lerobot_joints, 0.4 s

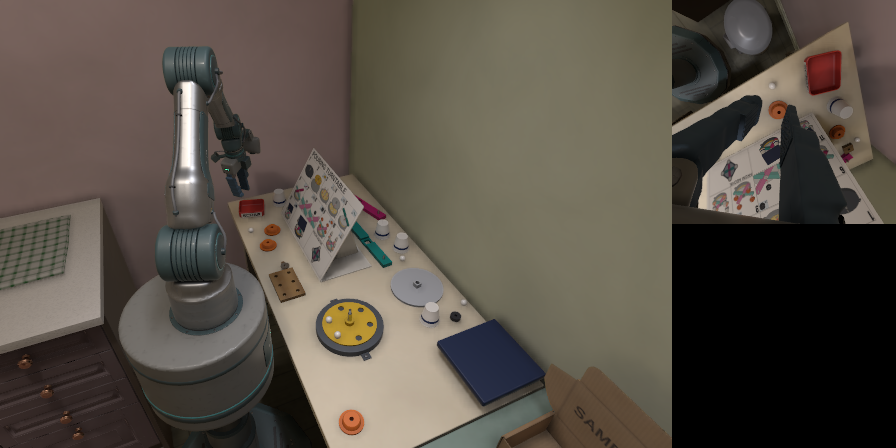R joints -83 37 103 -6 33 119, 113 578 199, 7 13 -99, 50 85 15, 29. Torso joints 278. Base. Camera 225 -744 1022, 13 78 -61, 99 -16 0
{"j1.pos": -83.3, "j2.pos": 36.7, "j3.pos": 102.8, "j4.pos": -6.1, "j5.pos": 32.8, "j6.pos": 118.7, "grip.pos": 32, "t1.pos": 277.9, "forward.pos": 0.0, "left.pos": 0.0, "turn_left.pos": 0.0}

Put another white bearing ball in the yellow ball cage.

{"j1.pos": -83.3, "j2.pos": 36.6, "j3.pos": 102.7, "j4.pos": -6.1, "j5.pos": 33.0, "j6.pos": 118.7, "grip.pos": 32, "t1.pos": 265.8, "forward.pos": 0.0, "left.pos": 0.0, "turn_left.pos": 0.0}
